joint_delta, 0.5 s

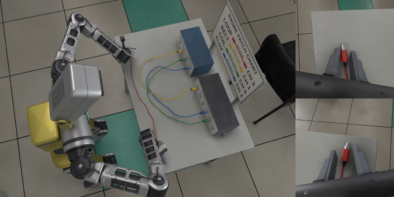R joints 93 35 -127 116 -120 97 159, 392 -272 18, 22 -63 -74, -94 -33 0, 32. L joints 70 69 -98 114 -145 91 124, 406 433 17, 24 62 -75, 93 -36 0, 20. Torso joints 426. Base. Camera 208 -397 1444, 15 32 -94, 95 -30 5

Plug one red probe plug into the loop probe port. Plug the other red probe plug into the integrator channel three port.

R499499500499500500500468 L500500500499500500500480 B500500500
